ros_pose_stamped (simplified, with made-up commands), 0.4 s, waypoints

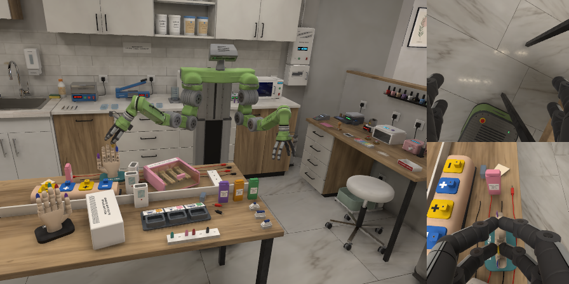R 423 -694 239, 5 -63 -77, -100 -7 -1, 0, tips 19 -5 146, 18 8 146, -18 7 146, -18 -8 146. L 541 283 141, 27 2 -96, 45 -89 10, 126, tips 18 74 147, 18 -74 147, -18 -74 147, -18 74 147. Base. Camera 1934 -504 836, -90 23 -38, 23 97 5
right_pose: {position: {x: 0.4232, y: -0.6941, z: 0.2391}, orientation: {x: 0.688, y: -0.643, z: 0.248, w: 0.226}}
right_gripper: {position: 0.0000}
right_thumb: {thumb_x: 0.0187, thumb_y: -0.0053, thumb_z: 0.1461}
right_index: {index_x: 0.0184, index_y: 0.0076, index_z: 0.1461}
right_middle: {middle_x: -0.0184, middle_y: 0.0072, middle_z: 0.1462}
right_ring: {ring_x: -0.0184, ring_y: -0.0078, ring_z: 0.1460}
left_pose: {position: {x: 0.5413, y: 0.2829, z: 0.1409}, orientation: {x: 0.963, y: 0.235, z: 0.133, w: 0.021}}
left_gripper: {position: 0.1261}
left_thumb: {thumb_x: 0.0184, thumb_y: 0.0740, thumb_z: 0.1466}
left_index: {index_x: 0.0184, index_y: -0.0741, index_z: 0.1465}
left_middle: {middle_x: -0.0184, middle_y: -0.0741, middle_z: 0.1465}
left_ring: {ring_x: -0.0184, ring_y: 0.0741, ring_z: 0.1465}
base: {forward: 0.0000, left: 0.0000, turn_left: 0.000}

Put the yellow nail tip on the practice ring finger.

right_pose: {position: {x: 0.4232, y: -0.6941, z: 0.2411}, orientation: {x: 0.684, y: -0.649, z: 0.246, w: 0.224}}
right_thumb: {thumb_x: 0.0187, thumb_y: -0.0023, thumb_z: 0.1452}
right_index: {index_x: 0.0184, index_y: 0.0035, index_z: 0.1444}
right_middle: {middle_x: -0.0184, middle_y: 0.0035, middle_z: 0.1447}
right_ring: {ring_x: -0.0184, ring_y: -0.0033, ring_z: 0.1443}
left_pose: {position: {x: 0.5423, y: 0.2827, z: 0.1413}, orientation: {x: 0.963, y: 0.235, z: 0.133, w: 0.021}}
base: {forward: 0.0001, left: -0.0002, turn_left: 0.000}
